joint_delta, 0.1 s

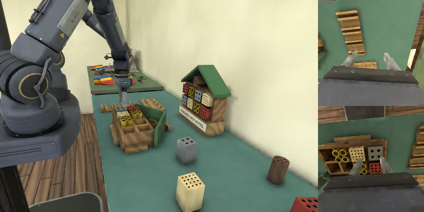R joints -39 47 0 104 -23 43 58, 368 51 912, 0 0 -100, -2 100 0, 54. L joints 37 25 18 100 -33 53 -12, 425 393 938, 0 -1 -100, 18 98 -1, 80. Torso joints 541. Base. Camera 223 -758 1201, 36 87 -35, 93 -36 4

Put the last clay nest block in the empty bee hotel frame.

R558471493517487498436518 B500500500
